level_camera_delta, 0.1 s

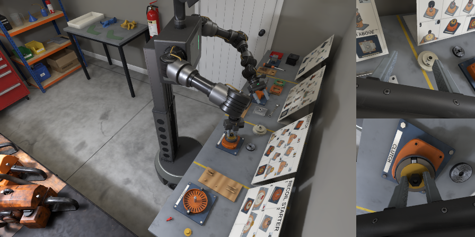R 272 1010 847, 0 100 -1, 99 0 13, 28. L 506 928 1066, 36 57 -73, -90 0 -44, 66. Base. Camera 1100, -4 71 71, 100 6 0

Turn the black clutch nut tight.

R500500500500463501472 L500500500 B500500500
